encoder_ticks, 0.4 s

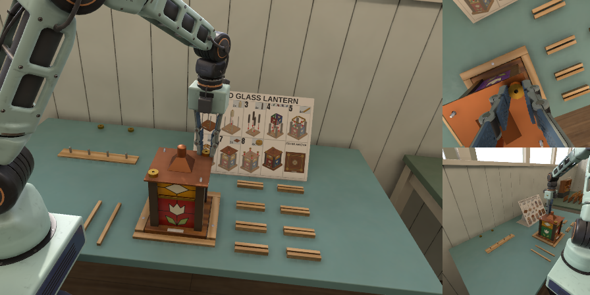R joints 74 23 36 100 -15 61 155, 361 -343 211, 1 -1 -100, -14 -99 1, 23. Torso joints 357. Base. Camera -375 -401 657, 86 2 -51, 7 -99 8
2892,2313,2453,3191,1872,2738,3809,23,357,0,0,2048

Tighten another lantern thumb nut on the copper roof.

2889,2313,2451,3190,1871,2739,3818,33,357,0,0,2048
